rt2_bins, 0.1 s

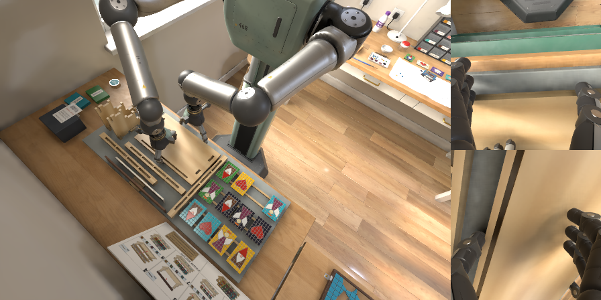R 496 -128 904, -16 -8 -98, -90 -40 17, 101, tips 0 -61 145, 23 58 147, 0 58 147, -23 58 147. L 337 -100 893, -2 -1 -100, 16 99 -1, 126, tips 0 74 145, 23 -74 147, 0 -74 147, -23 -75 146. Base. Camera 776 296 1742, -45 -23 -86, -60 79 11

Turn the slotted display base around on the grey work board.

0 128 128 128 128 128 128 82 128 128 128 128 128 128 128 128 128 128 128 128 128 128 128 128 128 128 0 128 128 128 128 128 128 128 128 128 128 128 128 128 128 128
